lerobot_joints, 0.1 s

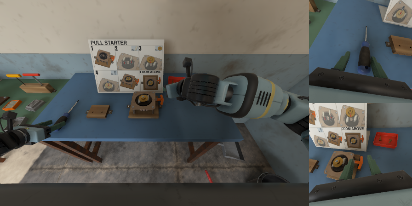R joints 105 37 -78 122 -145 75 65, 563 -71 156, 74 28 -62, 35 -94 0, 40. L joints 118 102 -119 121 28 -20 -126, 452 484 23, 78 -8 -62, -10 -99 0, 60. Torso joints 376. Base. Head 0 50. Camera 203 0 473, 64 0 -76, 0 -100 0
{"right_j1.pos": 104.7, "right_j2.pos": 36.8, "right_j3.pos": -77.8, "right_j4.pos": 122.3, "right_j5.pos": -144.6, "right_j6.pos": 75.2, "right_j7.pos": 65.5, "right_grip.pos": 36, "left_j1.pos": 118.0, "left_j2.pos": 101.7, "left_j3.pos": -119.0, "left_j4.pos": 121.4, "left_j5.pos": 28.3, "left_j6.pos": -19.5, "left_j7.pos": -125.7, "left_grip.pos": 55, "t1.pos": 375.5, "forward.pos": 0.0, "left.pos": 0.0, "turn_left.pos": 0.0, "pan.pos": -0.1, "tilt.pos": 49.9}

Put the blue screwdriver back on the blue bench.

{"right_j1.pos": 104.7, "right_j2.pos": 36.8, "right_j3.pos": -77.8, "right_j4.pos": 122.3, "right_j5.pos": -144.6, "right_j6.pos": 75.3, "right_j7.pos": 65.5, "right_grip.pos": 36, "left_j1.pos": 113.3, "left_j2.pos": 104.4, "left_j3.pos": -111.3, "left_j4.pos": 124.0, "left_j5.pos": 36.4, "left_j6.pos": -20.7, "left_j7.pos": -132.7, "left_grip.pos": 55, "t1.pos": 375.5, "forward.pos": 0.0, "left.pos": 0.1, "turn_left.pos": 0.0, "pan.pos": 0.0, "tilt.pos": 49.8}
